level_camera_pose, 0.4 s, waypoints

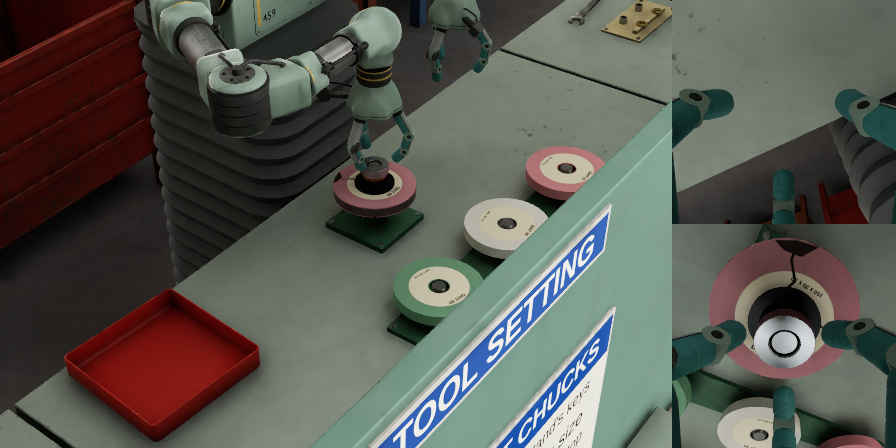R 38 1071 1595, 0 100 0, 63 0 78, 60, tips 0 -38 146, 33 19 146, -33 19 146. L 192 1026 1827, 0 100 0, -63 0 -78, 80, tips 0 48 147, 41 -24 147, -41 -24 147. Base. Camera 1226, -2 61 79, 100 3 0
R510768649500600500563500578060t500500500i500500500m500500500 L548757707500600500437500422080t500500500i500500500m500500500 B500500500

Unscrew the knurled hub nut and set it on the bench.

R510773649500600500563500578064t500498501i502501501m498501501 Lm500499500
